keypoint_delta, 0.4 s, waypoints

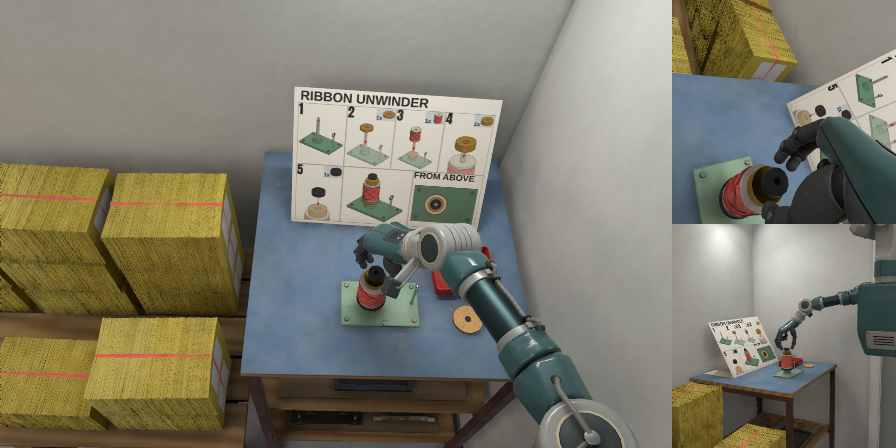R 111 860 478, 0 100 0, -69 0 73, 40, tips 15 20 124, 24 74 125, 6 75 125, -10 40 66, -22 39 59. Base. Camera 1821, 3 83 56, 100 -4 0

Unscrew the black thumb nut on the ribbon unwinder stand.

R499501500470499480530499520t500500500i499501499m500500500r500500500l500500500 B500500500
